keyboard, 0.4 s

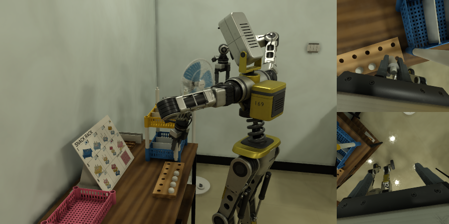R 342 479 2050, 0 100 0, 67 0 75, 110. L 30 731 1598, -23 96 19, 64 0 77, 22. Base. Camera 867, 0 32 95, 100 1 0

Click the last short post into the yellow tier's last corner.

L> a50 r68 s28 e1 x22
